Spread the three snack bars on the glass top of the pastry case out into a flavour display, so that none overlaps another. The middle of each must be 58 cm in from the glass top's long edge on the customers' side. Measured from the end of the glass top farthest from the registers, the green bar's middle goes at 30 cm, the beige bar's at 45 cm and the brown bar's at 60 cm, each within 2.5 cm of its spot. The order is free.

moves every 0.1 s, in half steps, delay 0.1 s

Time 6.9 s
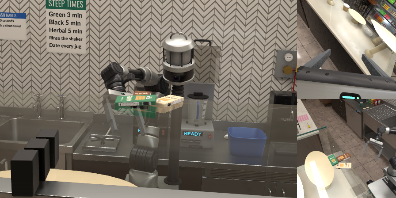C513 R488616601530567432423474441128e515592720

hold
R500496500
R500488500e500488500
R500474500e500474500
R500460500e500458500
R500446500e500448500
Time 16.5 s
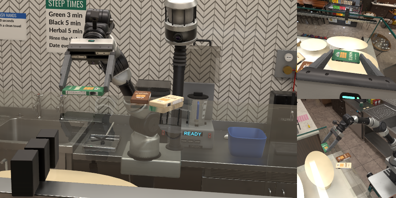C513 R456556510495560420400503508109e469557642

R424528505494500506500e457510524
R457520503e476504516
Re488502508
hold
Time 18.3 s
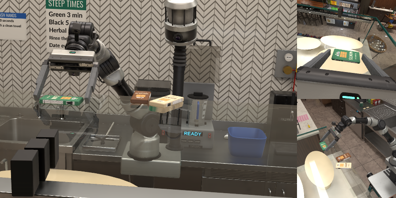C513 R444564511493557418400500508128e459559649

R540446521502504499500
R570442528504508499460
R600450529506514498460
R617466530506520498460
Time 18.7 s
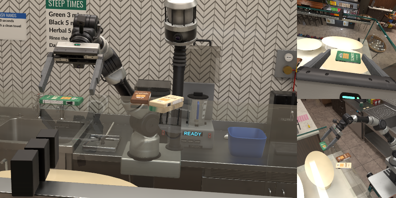C513 R448557513492558419400500510120e463556649

R627482529508522498500
R631492527508524498500
R632498525510526497500
R633500522510528497500
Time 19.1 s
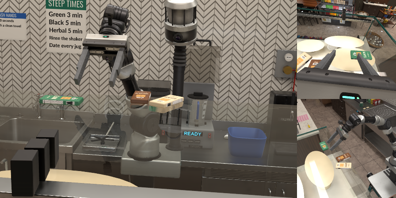C513 R465553517486560422402501519088e475550651

R635502522510528497500
R635504522510528497500
R635504522510526497500
R634506520508526498500
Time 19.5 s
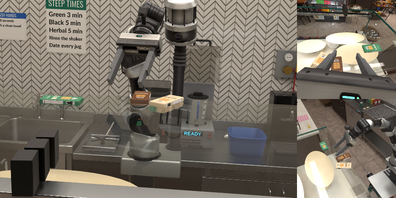C513 R488553521474565429406501535080e487548647

R630506519508522498500
R623508517506520498500
R602506516506514498500
R577506511504510499500
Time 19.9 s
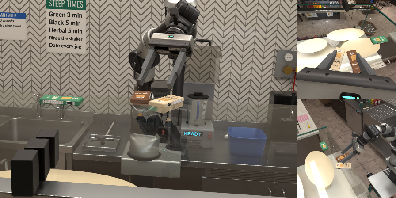C513 R509554524467569435411501546080e500552638

R549504508
hold
hold
hold
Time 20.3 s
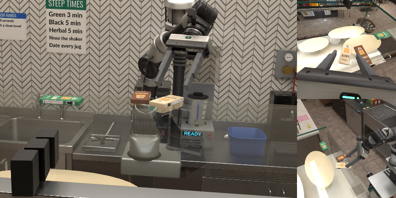C513 R519555525464570438414501550080e509555633

hold
R494510489501500502500
R487520479
R483534472
R483542474
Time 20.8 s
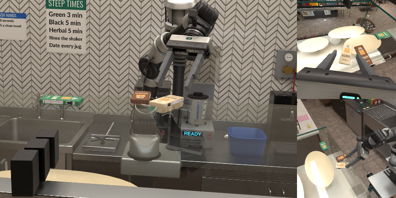C513 R519556524464570438414500550080e509555632

R488542481
R494538489
R496526495
hold
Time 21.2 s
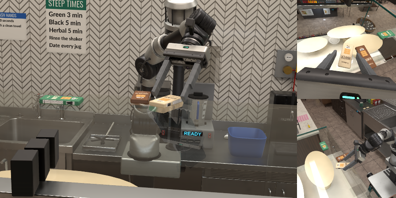C513 R516562521464570438414500550080e505555633

hold
R500500500500500500460
R502500499500500500460
R502500499500500500462
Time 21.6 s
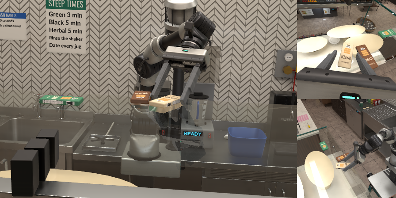C513 R516564521464570438414500550074e504554633

hold
hold
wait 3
R491482497500498500500
R477464493500494500500
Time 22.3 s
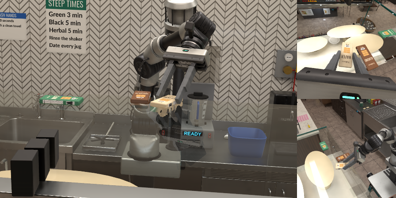C513 R516564520464569438414500550049e504554633

R444454482500482500500
R412458474500470500500
R388472466498460501500
R381484463498454501500
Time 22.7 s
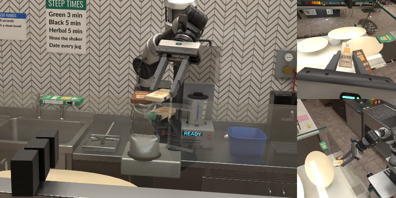C513 R510558518468570436410500544049e502555632

R382496464498452501500
R386502465498454501500
R400510471498462501500
R421512477499474498500
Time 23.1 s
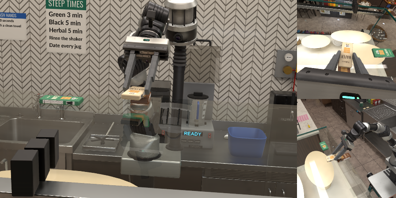C513 R492557513485570430402499520049e487555635

R453510486
R477506493500494500500
hold
hold
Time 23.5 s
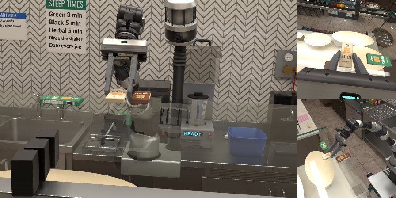C513 R482559510494570428400500509049e480558634

hold
hold
R500516500
R500530500
R500536500
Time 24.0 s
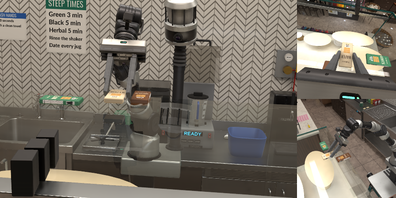C513 R481559510494569428400500509049e479557634

R500528500500500500531
hold
hold
R500504500
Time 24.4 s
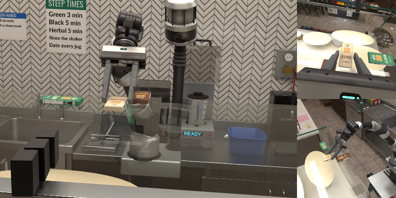C513 R481564510493569428400499509070e477556638

hold
hold
hold
R506484511
R515466527
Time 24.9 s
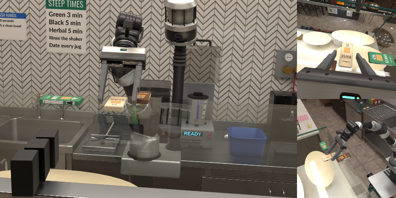C513 R481564510493569428400500509080e476556638

R532450555497498499500
R552448582496498499500
R566458601494500500500
R574472606494500500500e526438632
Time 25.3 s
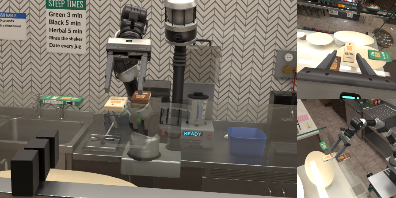C513 R486557518494568427400500508080e478552644

R567488590494500500500e521454613
R554500569e514472582
R532504542e505486547
hold
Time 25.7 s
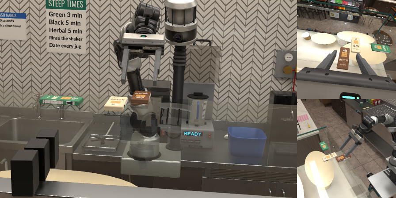C513 R496554532494565424400500508080e481544662

hold
hold
hold
hold
R501510489
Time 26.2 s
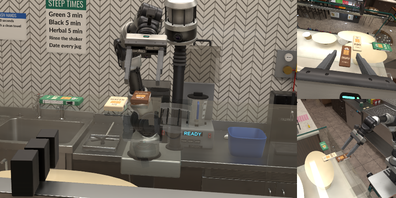C513 R498555534494566425400500508080e481543665

R499520477
R499532471
R499540471
R500542479
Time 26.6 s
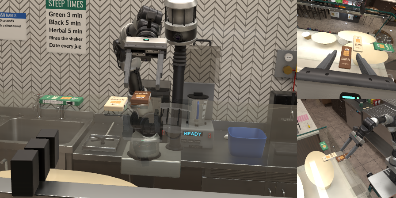C513 R498558530494566425400500508080e480544663

R498538488500502500500
R498526494
hold
hold
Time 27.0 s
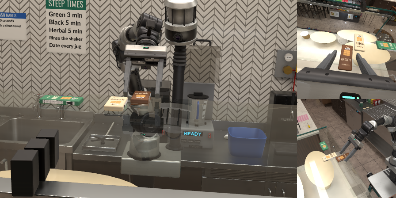C513 R497563528494566425400500509080e480544662

R500502500500500500460
R500500500500500500460
R502500499500500500464
hold
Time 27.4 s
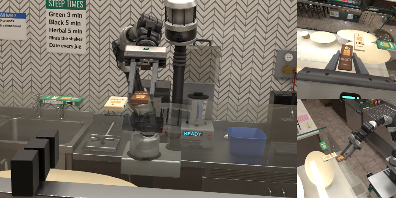C513 R497564528494566425400500509049e480544662

hold
hold
R503484495
R511468488
R529456466
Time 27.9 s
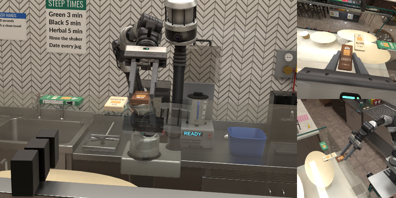C513 R498563528494566425400500509049e480544662

R551456444
R569470421
R580486409
R581502407
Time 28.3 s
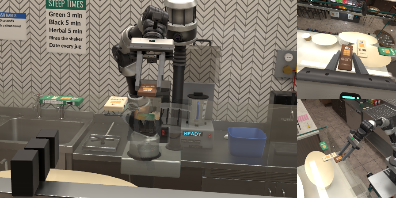C513 R503557521494566425400501509049e482548649

R579514414
R564524431
R546528454
R526520475
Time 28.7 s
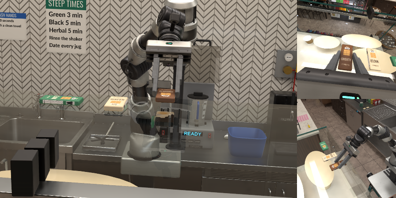C513 R515558508494566425400500509049e493557631

hold
hold
R501502497
hold
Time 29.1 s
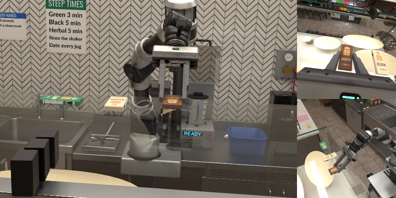C513 R518560504493566425400500509049e495558628

R500500500
R500502500
R501508502
R500516500
R500518500
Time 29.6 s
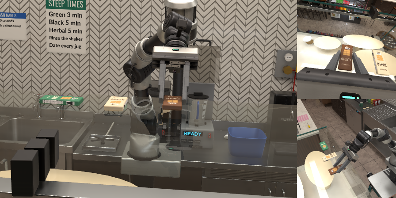C513 R518561504493566425400500509049e494558628

R500516500500500500531
hold
R500506500
hold
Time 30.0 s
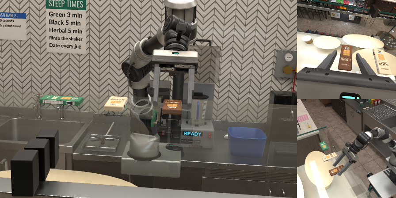C513 R518563504493566425400500509080e493557629

hold
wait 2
R499482511
R500460525
R498434553
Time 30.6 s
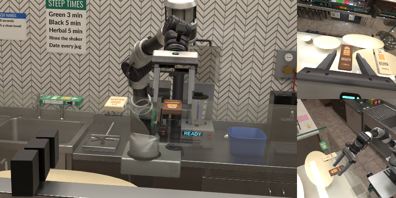C513 R518564504493566425400500509080e492557630

R496420579500500500540
R491414602501500502540
R489418617503500501538
R487424622
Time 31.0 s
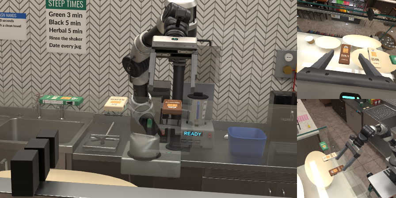C513 R518552515493566425400500509112e493553636

R488432619
R491448602504500499500
R494462580
R496478547
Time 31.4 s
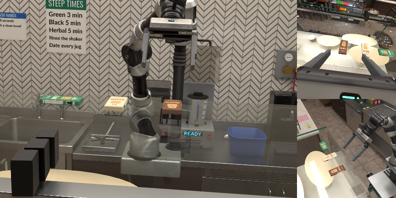C513 R516541533493566425400500509128e491546651

R497490524
hold
hold
hold
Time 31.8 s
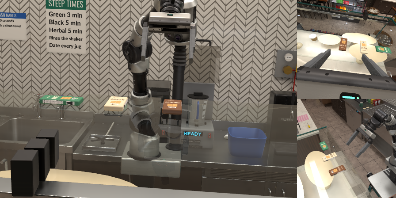C513 R515538539494567426400500509128e491544656

hold
R500500500
hold
hold
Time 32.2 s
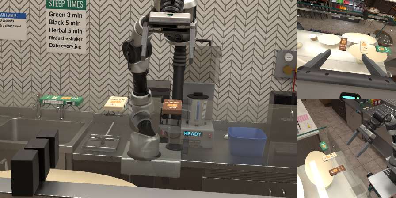C513 R515538539494567426400500509128e491544656

hold
hold
hold
hold
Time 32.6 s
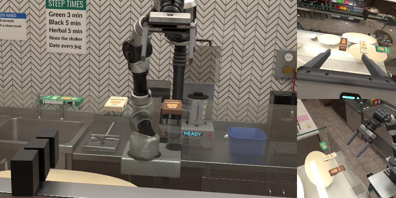C513 R515538539494567426400500509128e491544656

done
